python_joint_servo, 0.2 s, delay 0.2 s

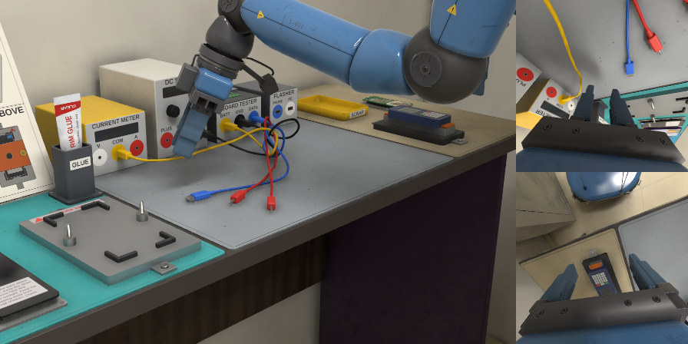R joints -19 9 106 0 -115 19, 453 -86 102, 0 0 -100, 0 100 0, 94. L joints 16 13 91 -18 -87 47, 540 417 71, 18 38 -91, -90 44 0, 31. Torso joints 792. Base. Camera -398 921 400, 78 -53 -33, -56 -83 0
right.servo_j([-0.335, 0.153, 1.857, 0.000, -2.010, 0.335])
right.gripper.move(0.094)
left.servo_j([0.274, 0.228, 1.592, -0.319, -1.523, 0.814])
left.gripper.move(0.031)
torso.move(0.792)
base.move(0.000, 0.000, 0.000)

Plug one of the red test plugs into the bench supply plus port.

left.servo_j([0.176, 0.206, 1.597, -0.478, -1.758, 1.433])
